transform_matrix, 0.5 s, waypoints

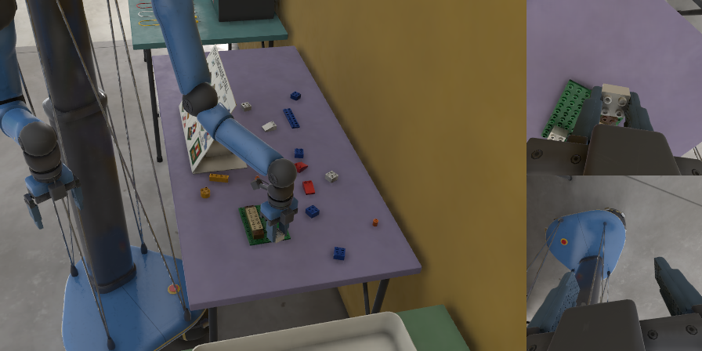R 230 -231 1025, 0 0 -100, 0 -100 0, 94. L 503 254 850, 0 0 -100, -10 -99 0, 30. Base. Camera 1242 -516 1969, -55 53 -65, 66 75 4
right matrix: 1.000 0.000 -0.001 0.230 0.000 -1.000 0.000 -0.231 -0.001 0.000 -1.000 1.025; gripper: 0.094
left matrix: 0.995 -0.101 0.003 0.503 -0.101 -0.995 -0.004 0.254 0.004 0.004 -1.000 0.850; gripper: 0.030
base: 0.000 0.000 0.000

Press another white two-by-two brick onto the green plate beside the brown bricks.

right matrix: 1.000 0.000 0.000 0.229 0.000 -1.000 0.000 -0.230 0.000 0.000 -1.000 1.026
left matrix: 0.908 -0.418 0.003 0.452 -0.418 -0.908 -0.002 0.311 0.004 0.001 -1.000 0.811; gripper: 0.000
